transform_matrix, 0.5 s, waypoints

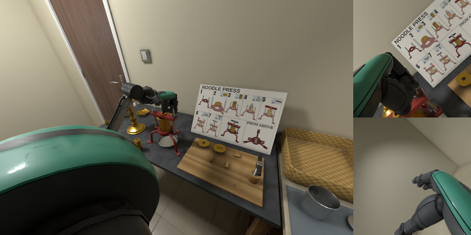R 385 -449 376, 71 70 11, 67 -71 21, 96, tips 15 -12 123, 21 106 124, 4 106 125, -13 107 122, -28 104 102. L 395 488 230, 33 3 -94, -94 -9 -33, 0, tips 21 -44 80, 18 -48 125, 6 -43 75, -10 -41 66, -22 -39 60. Base. Head 52 29. Camera 102 71 520, 49 69 -53, 78 -62 -8
right matrix: -0.227 0.668 0.709 0.385 0.071 -0.714 0.696 -0.449 0.971 0.209 0.115 0.376; gripper: 0.096; thumb: 0.015 -0.012 0.123; index: 0.021 0.106 0.124; middle: 0.004 0.106 0.125; ring: -0.013 0.107 0.122; little: -0.028 0.104 0.102
left matrix: 0.096 -0.938 0.332 0.395 -0.995 -0.092 0.026 0.488 0.006 -0.333 -0.943 0.230; gripper: 0.000; thumb: 0.021 -0.044 0.080; index: 0.018 -0.048 0.125; middle: 0.006 -0.043 0.075; ring: -0.010 -0.041 0.066; little: -0.022 -0.039 0.060
base: 0.000 0.000 0.000
head: 0.901 0.502

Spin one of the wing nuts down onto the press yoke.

left matrix: 0.093 -0.939 0.330 0.369 -0.996 -0.091 0.023 0.501 0.008 -0.330 -0.944 0.217; index: 0.017 -0.048 0.124; little: -0.023 -0.039 0.060
